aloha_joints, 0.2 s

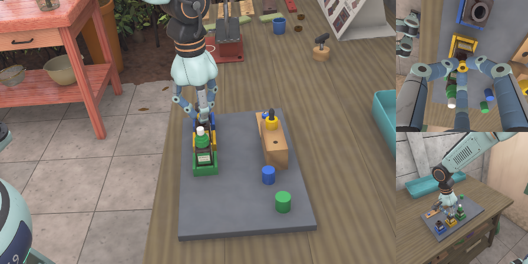R joints -42 26 97 -8 50 45, 367 337 928, 0 0 -100, 100 4 0, 13, tips 0 -14 146, 13 7 147, -12 7 147. Torso joints 238. Camera 624 -333 1423, -30 74 -60, 95 28 -12
[-0.727, 0.450, 1.700, -0.146, 0.872, 0.777, 0.09, 0.000, -0.014, 0.146, 0.013, 0.007, 0.147, -0.012, 0.007, 0.147, 0.238]

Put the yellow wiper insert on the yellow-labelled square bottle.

[-0.728, 0.446, 1.698, -0.146, 0.879, 0.777, 0.13, 0.000, -0.018, 0.146, 0.016, 0.009, 0.147, -0.016, 0.009, 0.147, 0.238]
